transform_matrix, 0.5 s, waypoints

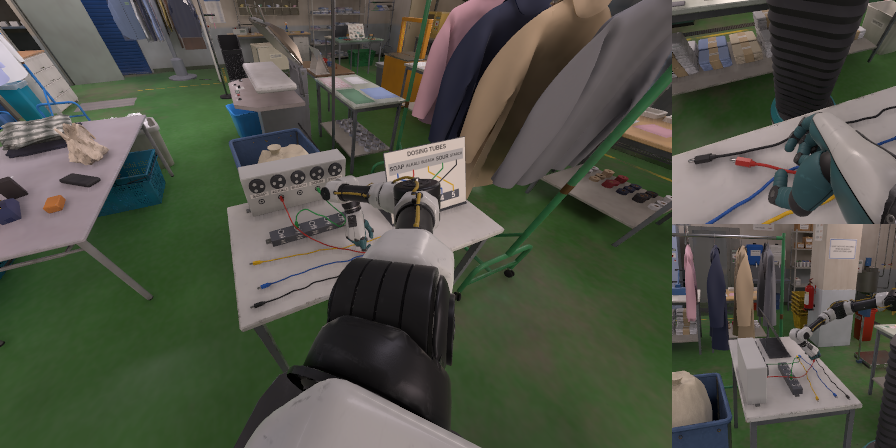R 110 -620 887, -51 -23 -83, -14 97 -19, 13, tips 17 27 106, 17 68 107, 6 43 74, -10 40 66, -21 39 60. Base. Head -67 45. Camera 26 -82 1514, 27 -65 -71, -92 -39 1
matrix: -0.848 -0.136 -0.511 0.110 -0.017 0.973 -0.232 -0.620 0.529 -0.188 -0.828 0.887; gripper: 0.013; thumb: 0.017 0.027 0.106; index: 0.017 0.068 0.107; middle: 0.006 0.043 0.074; ring: -0.010 0.040 0.066; little: -0.021 0.039 0.060
base: 0.000 0.000 0.000
head: -1.169 0.780

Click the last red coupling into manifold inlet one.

matrix: -0.862 -0.279 -0.423 0.061 -0.224 0.959 -0.177 -0.639 0.455 -0.058 -0.889 0.844; index: 0.017 0.067 0.107; middle: 0.006 0.043 0.073; ring: -0.010 0.040 0.065; little: -0.021 0.039 0.059
base: 0.000 0.001 0.000
